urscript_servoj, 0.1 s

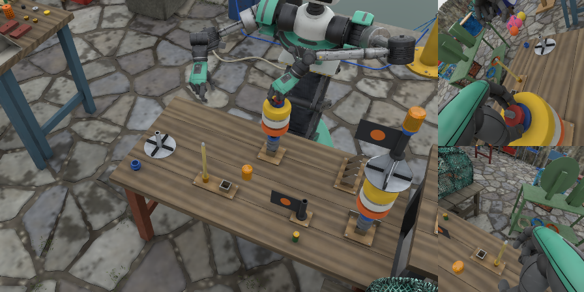R joints 72 48 -29 92 69 -85 28, 610 -243 411, -3 33 -94, 100 9 0, 39, tips 15 10 115, 15 84 116, 6 43 74, -10 40 66, -22 40 59. L joints 132 39 -110 120 87 -50 43, 460 -1 357, 0 1 -100, -74 68 1, 31, tips 18 -25 124, 23 -72 126, 6 -71 124, -10 -41 58, -22 -41 52. Torso joints 191. Base. Camera 1692 352 1523, -58 -30 -76, -44 90 -2
servoj([1.2527, 0.8303, -0.5140, 1.6034, 1.2108, -1.4904, 0.4916]) # right
rq_move(152) # right
set_thumb([0.015, 0.010, 0.115]) # right
set_index([0.015, 0.084, 0.116]) # right
set_middle([0.006, 0.043, 0.074]) # right
set_ring([-0.010, 0.040, 0.066]) # right
set_little([-0.022, 0.040, 0.059]) # right
servoj([2.3059, 0.6812, -1.9145, 2.0861, 1.5133, -0.8741, 0.7447]) # left
rq_move(173) # left
set_thumb([0.018, -0.025, 0.124]) # left
set_index([0.023, -0.072, 0.126]) # left
set_middle([0.006, -0.071, 0.124]) # left
set_ring([-0.010, -0.041, 0.058]) # left
set_little([-0.022, -0.041, 0.052]) # left
set_torso([0.191])
set_base([0.000, 0.000, 0.0000])

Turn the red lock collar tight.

rq_move(151) # right
servoj([2.2209, 0.7219, -1.8545, 2.0287, 1.6918, -0.8344, 0.3187]) # left
rq_move(213) # left
set_thumb([0.016, -0.050, 0.116]) # left
set_index([0.022, -0.055, 0.121]) # left
set_middle([0.006, -0.063, 0.122]) # left
set_ring([-0.011, -0.042, 0.057]) # left
set_little([-0.021, -0.041, 0.052]) # left
set_base([0.000, 0.000, -0.0002])
